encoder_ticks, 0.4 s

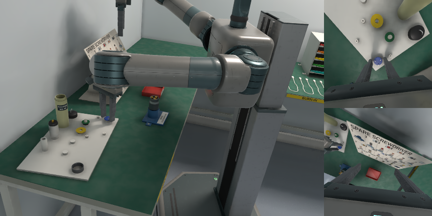R joints 117 60 -90 110 -69 107 -127, 507 -362 326, 0 0 -100, 0 -100 0, 128. L joints 94 13 -107 101 -89 73 -43, 544 -20 33, 0 0 -100, 76 -65 0, 42. Torso joints 612. Camera 440 1066 701, -10 -87 -49, -99 7 8
3375,2732,1029,3295,1262,3269,601,128,3122,2193,828,3200,1034,2879,1562,42,612

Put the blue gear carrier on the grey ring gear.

3375,2732,1029,3295,1262,3269,601,128,3124,2192,830,3199,1038,2881,1561,29,612
